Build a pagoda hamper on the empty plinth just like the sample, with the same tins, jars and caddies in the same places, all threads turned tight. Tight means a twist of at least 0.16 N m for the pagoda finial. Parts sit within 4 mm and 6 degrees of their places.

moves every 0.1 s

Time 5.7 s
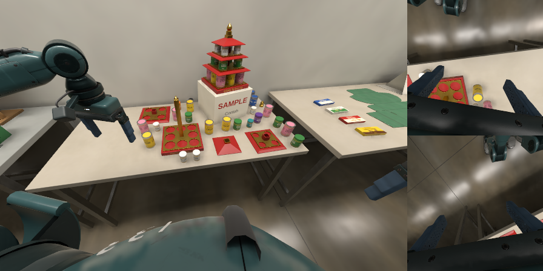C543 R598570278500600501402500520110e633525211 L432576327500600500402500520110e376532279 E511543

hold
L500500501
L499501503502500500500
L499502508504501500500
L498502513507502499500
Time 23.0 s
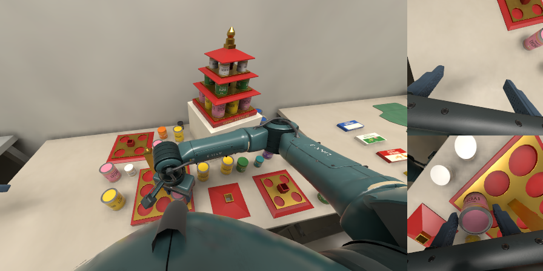C544 R479621300500600501406499534063e552567319 L338603302517587547594500466110e367543214 E490544

R502473504501495500509
R507479511502489499500
R513488517504485499500
R517493523505482499500
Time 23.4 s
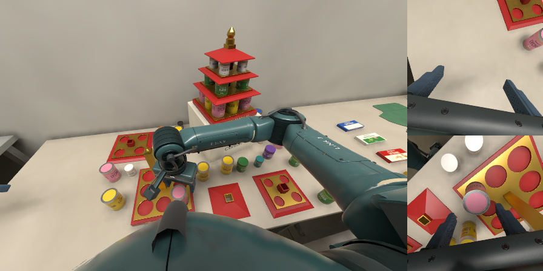C544 R482612304500600504402499520072e555561321 L338603302517587547594500466110e367543214 E490544

R519496527505481499500
R519499528504481500500
R519501528504482500500
R520502528505482500500
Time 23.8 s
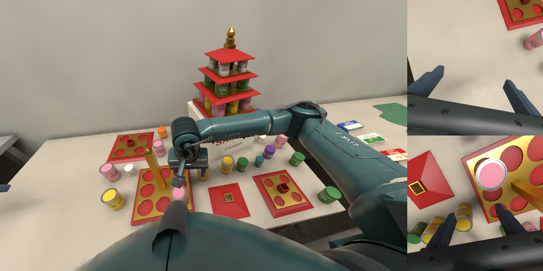C544 R490611316498599511400499493072e565556321 L338603302517587547594500466110e367543214 E490544

R519504528505481501500
R517506526505482501500
R515508522505483501500
R511510516504486501500
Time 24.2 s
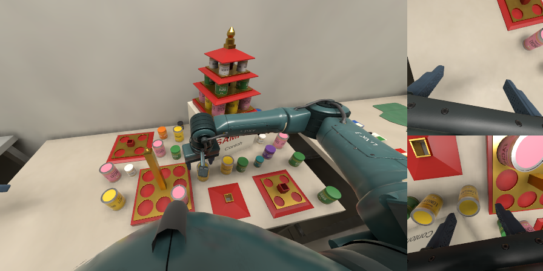C544 R498613326493598517405499467072e576555319 L338603302517587547594500466110e367543214 E490544

R507511511502489501500
R503511506501493500500
R501509502501497500500
R500506500
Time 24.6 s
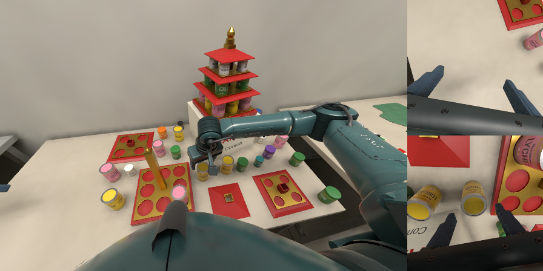C544 R500618329491598519410500457072e579556318 L338603302517587547594500466110e367543214 E490544

hold
hold
hold
R500507500
R500515500
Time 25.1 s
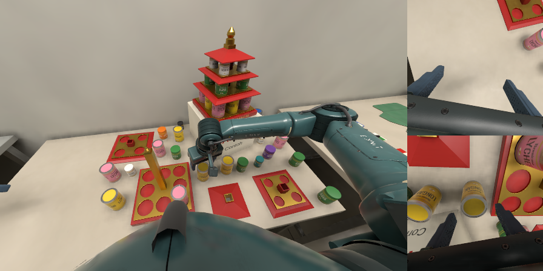C544 R500619330491598519410500457072e579557318 L338603302517587547594500466110e367543214 E490544

R500521500
R500522501
R500519500
R500515500500500500469
